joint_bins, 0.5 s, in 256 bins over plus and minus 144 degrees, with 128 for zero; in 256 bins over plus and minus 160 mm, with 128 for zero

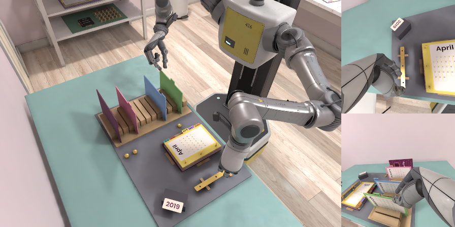R joints 136 64 -127 127 -136 24 -27, 553 -63 169, 10 70 -71, 99 -15 0, 0, tips 17 38 134, 17 63 135, 7 47 80, -11 44 71. L joints 65 69 -46 92 86 -103 61, 634 401 94, -51 -23 -83, -75 -36 56, 32, tips 15 -27 134, 25 -75 135, 7 -75 135, -11 -44 71. Torso joints 520. Base. Camera 1092 633 853, -43 -51 -75, -77 64 1

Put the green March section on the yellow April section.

125 127 130 128 126 130 129 0 128 128 128 128 128 128 128 128 128 128 128 128 128 128 128 128 128 128 128 80 128 128 128 128 128 128 128 128 128 128 128 128 128 128 128 128
